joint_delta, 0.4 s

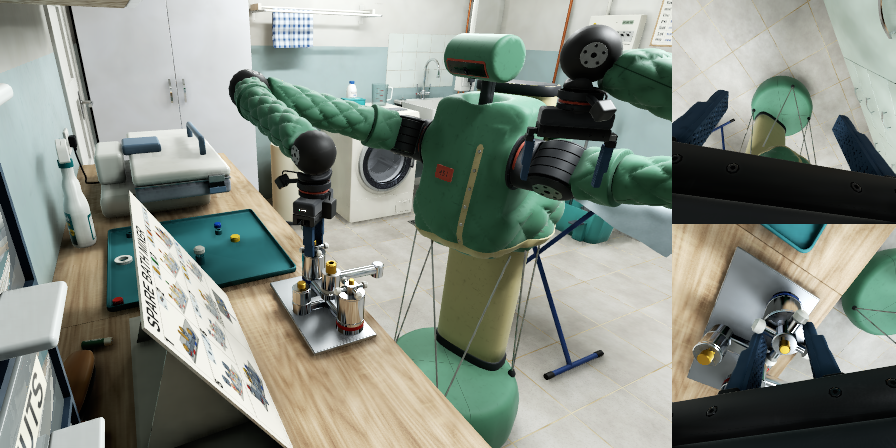R joints 110 30 -103 109 -75 82 -41, 696 -5 963, 0 0 -100, -89 -45 0, 39. L joints 131 78 -90 136 -54 110 -85, 416 362 1157, -1 0 -100, 50 -86 0, 110. Torso joints 528. Base. Camera 1227 622 1384, -63 -66 -41, -73 68 2

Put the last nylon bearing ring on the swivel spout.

R513506514492518521484500 B500500500
